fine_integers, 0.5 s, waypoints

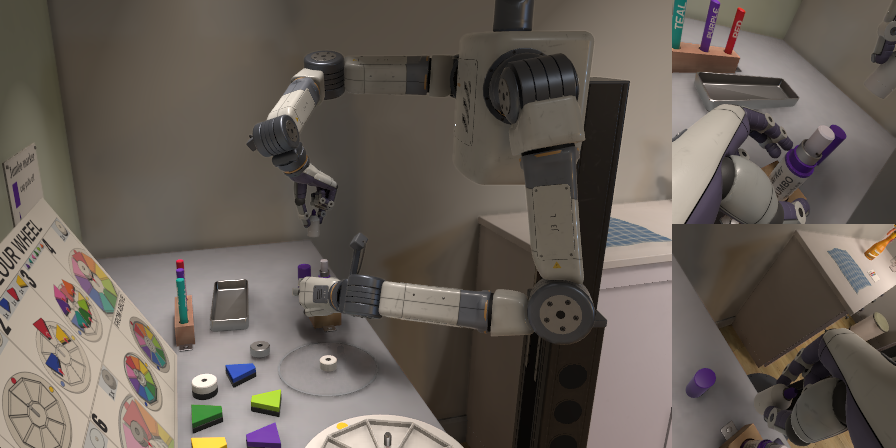R 432 -61 211, 0 0 -100, -73 -69 0, 10, tips 16 30 125, 16 65 125, 7 45 63, -10 43 56, -22 42 51. L 409 10 76, -13 -89 -44, -99 15 0, 51, tips 15 -14 124, 23 -79 125, 6 -80 125, -10 -41 66, -22 -39 60. Camera 386 1118 568, 0 -95 -30, -100 0 0
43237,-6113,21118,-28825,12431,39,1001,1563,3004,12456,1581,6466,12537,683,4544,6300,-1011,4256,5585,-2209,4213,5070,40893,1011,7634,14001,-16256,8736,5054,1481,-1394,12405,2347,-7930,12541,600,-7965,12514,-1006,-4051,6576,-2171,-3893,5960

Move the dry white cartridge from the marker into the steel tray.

44926,-10746,21468,-24030,20208,-9,0,1727,4781,11924,1744,4791,12017,685,4464,6354,-1060,4205,5625,-2156,4171,5084,40884,1003,7634,13999,-16259,8736,5071,1486,-1408,12407,2326,-7978,12535,590,-8037,12512,-1016,-4071,6519,-2147,-3892,5975
